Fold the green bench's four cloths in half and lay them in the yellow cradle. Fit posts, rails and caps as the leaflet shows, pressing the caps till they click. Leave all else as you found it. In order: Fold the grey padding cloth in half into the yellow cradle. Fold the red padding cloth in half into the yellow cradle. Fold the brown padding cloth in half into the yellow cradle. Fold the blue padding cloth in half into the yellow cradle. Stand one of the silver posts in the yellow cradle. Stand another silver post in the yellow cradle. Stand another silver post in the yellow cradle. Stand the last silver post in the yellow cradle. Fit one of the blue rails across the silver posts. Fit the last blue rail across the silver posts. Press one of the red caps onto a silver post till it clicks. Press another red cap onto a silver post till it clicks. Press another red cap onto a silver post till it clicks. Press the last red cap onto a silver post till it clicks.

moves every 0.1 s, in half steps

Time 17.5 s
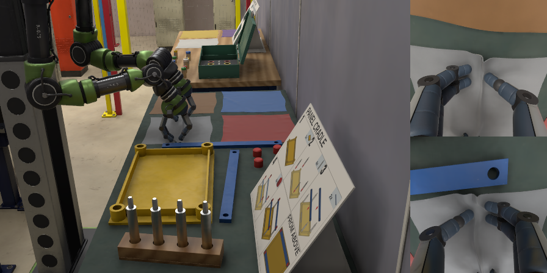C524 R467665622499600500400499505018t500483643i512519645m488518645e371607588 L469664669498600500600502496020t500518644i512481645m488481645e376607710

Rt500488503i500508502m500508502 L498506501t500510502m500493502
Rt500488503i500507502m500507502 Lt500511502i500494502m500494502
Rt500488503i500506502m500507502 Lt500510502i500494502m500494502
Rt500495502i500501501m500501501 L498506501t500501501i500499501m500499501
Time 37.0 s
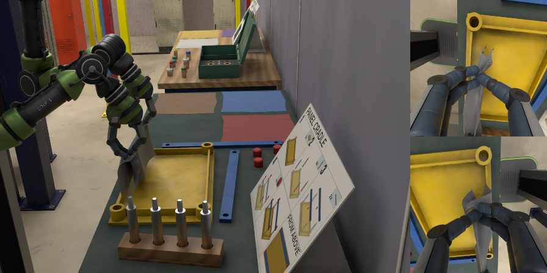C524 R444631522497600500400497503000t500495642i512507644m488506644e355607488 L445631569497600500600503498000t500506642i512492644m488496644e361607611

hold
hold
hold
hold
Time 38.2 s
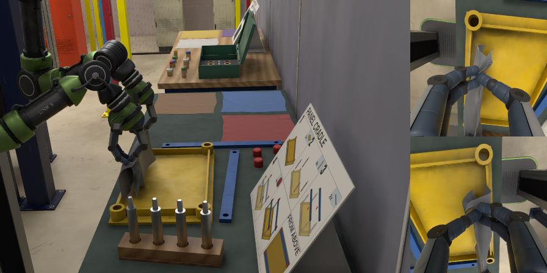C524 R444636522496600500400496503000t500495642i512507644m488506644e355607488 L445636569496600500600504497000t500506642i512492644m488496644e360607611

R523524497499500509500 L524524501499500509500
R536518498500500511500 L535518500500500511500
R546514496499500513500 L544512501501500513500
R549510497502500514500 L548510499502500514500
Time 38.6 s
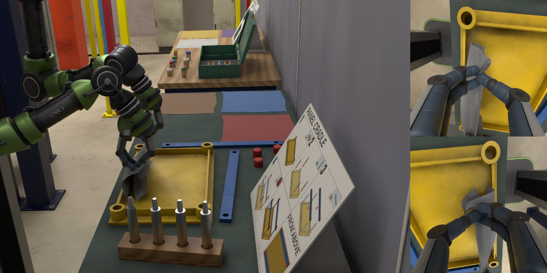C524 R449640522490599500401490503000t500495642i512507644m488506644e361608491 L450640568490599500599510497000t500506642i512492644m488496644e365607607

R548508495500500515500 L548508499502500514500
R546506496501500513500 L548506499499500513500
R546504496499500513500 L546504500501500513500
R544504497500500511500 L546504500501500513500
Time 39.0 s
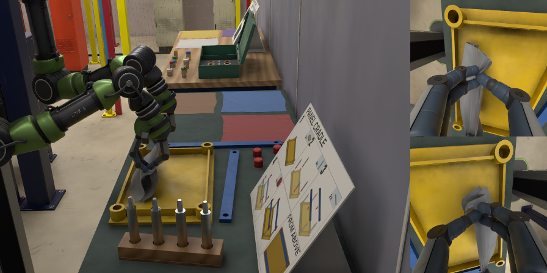C524 R456641521482598501402482503000t500495642i512507644m488506644e371608495 L457641568482598500598518497000t500506642i512492644m488496644e376608602

R544504497500500511500 L544504501501500513500
R544508497500500511500 L544506501500500511500
R542512497500500511500 L542512502500500511500
R540516496500500511500 L541516500499500509500
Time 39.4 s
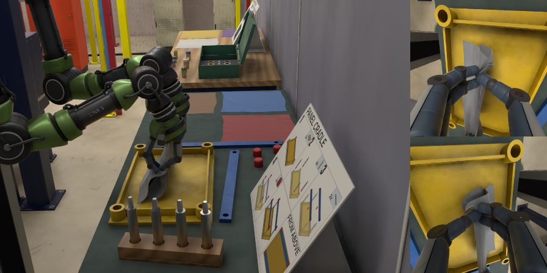C524 R464642521475597501403475503000t500495642i512507644m488506644e381607497 L466642568474597501597526497000t500506642i512492644m488496644e385607598

R538520497499500509500 L539520501499500509500
R538522497499500509500 L539524501501500508500
R538526497499500509500 L538526502501500508500
R537528495 L537528500501500508500
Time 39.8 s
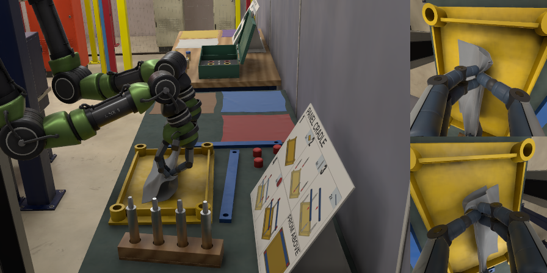C524 R470646521470595501405470503000t500495642i512507644m488506644e389605499 L471646567470595501595530497000t500506642i512492644m488496644e393605596

R537528495500502506500 L535528500500500506500
R535528496500502506500 L535528500500500506500
R533528497500500506500 L533528501
R533528497500500504500 L533528501500500504500
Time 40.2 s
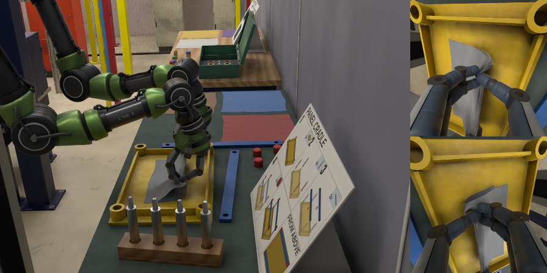C524 R477651520465594501406465503000t500495642i512507644m488506644e396603500 L478651567465594501594535497000t500506642i512492645m488496644e400603594

R529528496500500504500 L530528500500500504500
R527526497 L527526502
R521522498 L520522502501498502500
R514518498501500502500 L516518502
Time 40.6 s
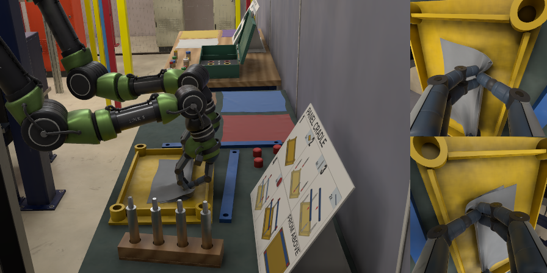C524 R482656520463593501407463503000t500495642i512507644m488506644e402601501 L483656567463593501593537497000t500506642i512492645m488496644e405602593

R507510497
R503504497500500500500 L503504503500500500500
hold
hold
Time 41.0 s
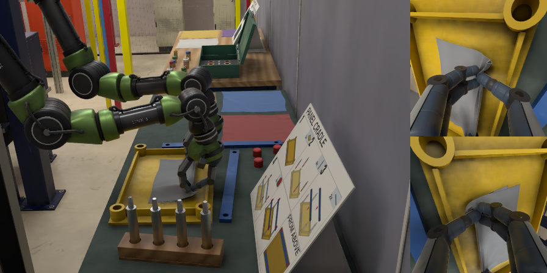C524 R483657520462593501407462503000t500495642i512507644m488506644e403600501 L484657567462593501593538497000t500506642i512492645m488496644e406601593

hold
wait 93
R499490498499500498500 L500490500499500498500
R501482497498500494500 L502482499500500494500
R505468496498500490500 L504470500501500491500
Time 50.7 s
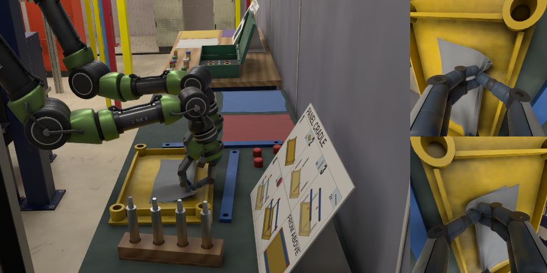C524 R483656520463593501407463503000t500495642i512507644m488506644e403600501 L485656567463593501593537497000t500506642i512492645m488496644e406601593

R505460496499500487500 L506460500501500487500
R507450497499498483500 L508452499500500485500
R506448498499498481500 L506448500499500481500
R506448498499498481500 L504448500499500481500
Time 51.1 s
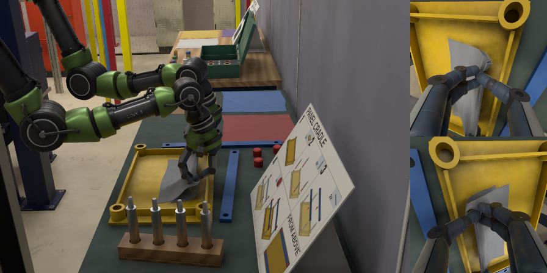C524 R485649520472596500404472503000t500495642i512507644m488506644e400601501 L486649566471596501596529497000t500506642i512492644m488496644e404602593

R503450497500500480500 L503448501500500480500
R501450497500500478500 L503450501500500480500
R499454498500500478500 L501452502500500478500
R499456498500500478500 L499456503500500478500
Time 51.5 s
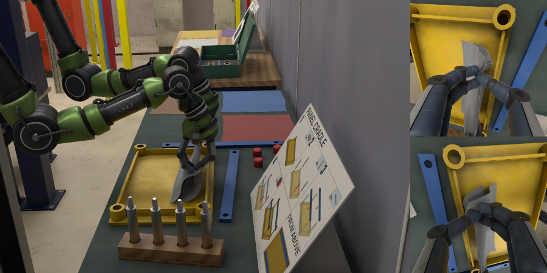C524 R486642519482598500402482503000t500495642i512507644m488506644e396603500 L487642566481598501598519497000t500506642i512492644m488496644e400603594

R499458498500500478500 L498458501500500478500
R497462499499500481500 L498462501500500478500
R497466499499500481500 L499468503500500480500
R497474499500500485500 L497474503500500485500
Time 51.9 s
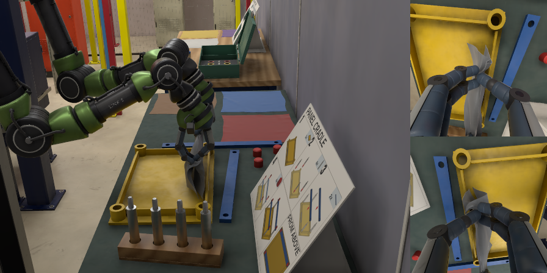C524 R486635520493600500400493503000t500495642i512507644m488506644e392604500 L488635566493600500600507497000t500506642i512492644m488496644e396605595

R497482499499500487500 L499482503500500489500
L497488503
L499494503500500496500
hold
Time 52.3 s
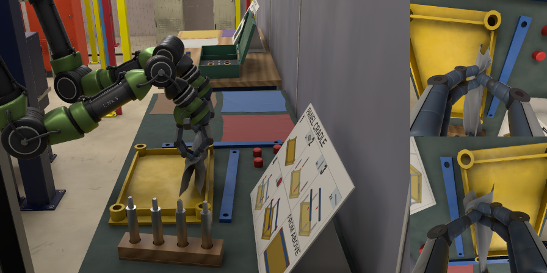C524 R486633520500600499400500503000t500495642i512507644m488506644e390605499 L488632566499600500600501497000t500506642i512492644m488496644e394605595

hold
hold
R497498497
hold
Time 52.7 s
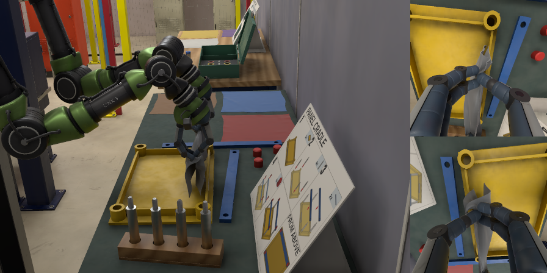C524 R487633520500600499400500502000t500495642i512507644m488506644e390605499 L488632566500600500600500497000t500506642i512492644m488496644e394605595

hold
hold
hold
hold
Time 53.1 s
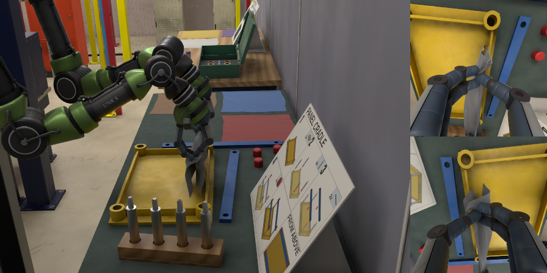C524 R486632520500600499400500502000t500495642i512507644m488506644e390605499 L488632566500600500600500497000t500506642i512492644m488496644e394605595

hold
hold
hold
hold
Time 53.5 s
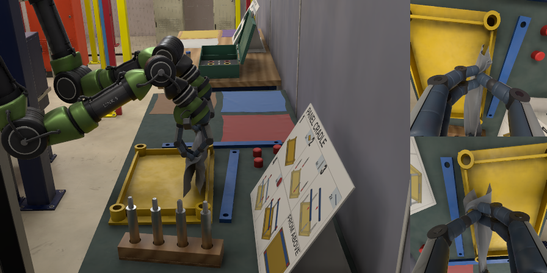C524 R486632520500600499400500502000t500495642i512507644m488506644e390605499 L488632566500600500600500497000t500506642i512492644m488496644e394605595

R497506499501502497500 L498506501501498497500
R497512499 L496512502500498496500
R495522498501502493500 L494522500500498494500
R490526498501500491500 L490526502501500491500
